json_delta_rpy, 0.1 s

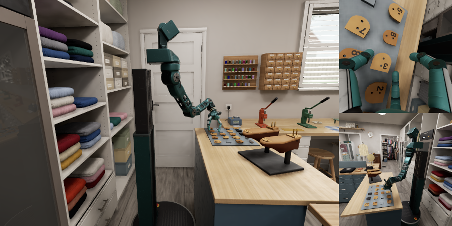R 406 221 990, -24 -51 -83, -97 21 15, 74, tips 0 -63 152, 39 23 153, -23 14 152. Base. Camera 141 -1209 1433, -6 98 -21, 100 6 -2

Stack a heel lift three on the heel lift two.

{}
